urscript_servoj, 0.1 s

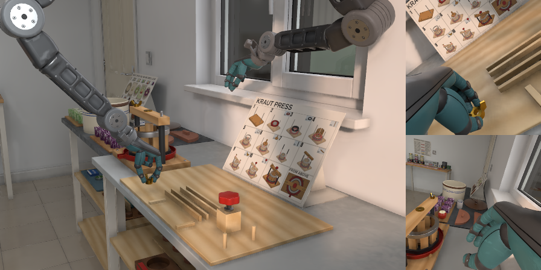R joints 0 41 -39 113 41 -32 17, 399 -67 312, -3 45 -89, 87 45 20, 20, tips 15 29 124, 23 64 125, 6 64 126, -10 40 66. L joints -35 30 -36 89 1 -7 -4, 104 153 52, 0 1 -100, -67 74 1, 14, tips 15 -33 124, 24 -62 125, 7 -61 125, -10 -42 56. Torso joints 761. Base. Camera -1045 -233 466, 96 18 -22, 18 -98 0
servoj([-0.0079, 0.7152, -0.6861, 1.9789, 0.7094, -0.5579, 0.3031]) # right
rq_move(202) # right
set_thumb([0.015, 0.029, 0.124]) # right
set_index([0.023, 0.064, 0.125]) # right
set_middle([0.006, 0.064, 0.126]) # right
set_ring([-0.010, 0.040, 0.066]) # right
servoj([-0.6128, 0.5316, -0.6366, 1.5463, 0.0241, -0.1194, -0.0629]) # left
rq_move(218) # left
set_thumb([0.015, -0.033, 0.124]) # left
set_index([0.024, -0.062, 0.125]) # left
set_middle([0.007, -0.061, 0.125]) # left
set_ring([-0.010, -0.042, 0.056]) # left
set_torso([0.761])
set_base([0.000, 0.000, 0.0000])

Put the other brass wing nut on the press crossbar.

set_index([0.024, 0.063, 0.125]) # right
set_middle([0.006, 0.065, 0.126]) # right
servoj([-0.7006, 0.4931, -0.5055, 1.6998, 0.0140, -0.2289, -0.0314]) # left
rq_move(254) # left
set_thumb([0.015, -0.042, 0.121]) # left
set_index([0.023, -0.057, 0.123]) # left
set_middle([0.007, -0.057, 0.123]) # left
set_ring([-0.010, -0.041, 0.056]) # left
set_base([0.000, 0.000, -0.0001])
